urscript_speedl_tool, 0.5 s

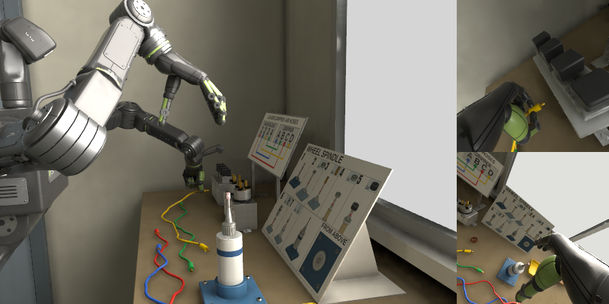R -79 50 787, 0 100 0, 98 0 20, 96, tips 15 -12 123, 21 106 124, 4 106 125, -13 107 122, -28 104 102. L -118 382 1449, 12 99 -4, 23 -7 -97, 1, tips 18 -35 105, 18 -57 108, 6 -45 63, -10 -43 56, -22 -42 50. Base. Camera 418, 0 15 99, 100 3 0

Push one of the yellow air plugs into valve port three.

speedl(in_tool([0.000, 0.000, 0.000, 0.00, 0.00, 0.00]), a=5) # right
rq_move(0) # right
set_thumb([0.000, 0.000, 0.000]) # right
set_index([0.000, 0.000, 0.000]) # right
set_middle([0.000, 0.000, 0.000]) # right
set_ring([0.000, 0.000, 0.000]) # right
set_little([0.000, 0.000, 0.000]) # right
speedl(in_tool([0.000, 0.000, 0.000, 0.00, 0.00, 0.00]), a=5) # left
rq_move(255) # left
set_thumb([0.000, 0.000, 0.000]) # left
set_index([0.000, 0.000, 0.000]) # left
set_middle([0.000, 0.000, 0.000]) # left
set_ring([0.000, 0.000, 0.000]) # left
set_little([0.000, 0.000, 0.000]) # left
set_base([0.000, 0.000, 0.000])
